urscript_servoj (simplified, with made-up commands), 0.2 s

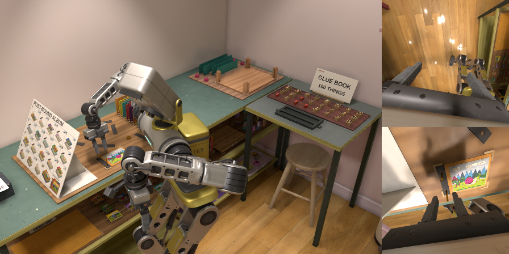R joints 33 106 -46 133 -75 70 -82, 251 -342 98, -8 20 -98, -94 -35 1, 34. L joints 23 117 6 116 127 -104 26, 271 379 329, 0 0 -100, 0 -100 0, 110. Torso joints 370. Base. Camera 472 1224 1185, -34 -77 -54, -91 41 -1
right: servoj([0.5706, 1.8548, -0.7947, 2.3172, -1.3080, 1.2292, -1.4354])
right: rq_move(175)
left: servoj([0.3959, 2.0474, 0.0980, 2.0192, 2.2130, -1.8072, 0.4545])
left: rq_move(0)
set_torso([0.370])
set_base([0.000, 0.000, 0.0000])

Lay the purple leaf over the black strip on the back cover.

right: servoj([0.5709, 1.8563, -0.7959, 2.3171, -1.3066, 1.2281, -1.4371])
left: servoj([0.3972, 2.0477, 0.0981, 2.0201, 2.2137, -1.8075, 0.4553])
set_base([0.000, 0.000, -0.0055])
